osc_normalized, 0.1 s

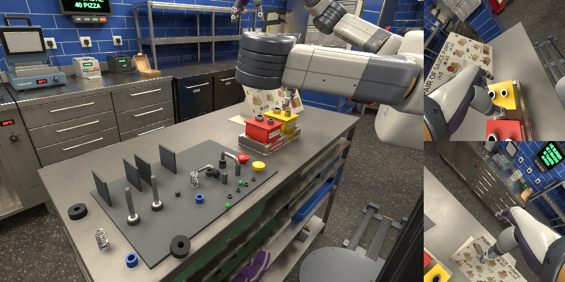R 623 -125 445, 0 0 -100, 100 0 0, 96, tips 15 -12 123, 21 106 124, 4 106 125, -13 107 122, -28 104 102. L 410 -79 175, 0 0 -100, -5 100 0, 55, tips 15 0 125, 15 -97 126, 6 -44 74, -10 -40 66, -22 -40 59. Base. Camera 233 792 421, 46 -77 -45, -86 -51 0

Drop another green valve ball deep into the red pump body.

[0.000, 0.000, 0.000, 0.000, 0.000, 0.000, -1.00, 0.000, 0.000, 0.000, 0.000, 0.000, 0.000, 0.000, 0.000, 0.000, 0.000, 0.000, 0.000, 0.000, 0.000, 0.000, 0.007, 0.084, -0.008, 0.002, -0.003, 0.163, 0.10, 0.000, -0.026, -0.004, 0.000, 0.026, -0.001, 0.000, 0.000, 0.000, 0.000, 0.000, 0.000, 0.000, 0.000, 0.000, 0.000, 0.000, 0.000]
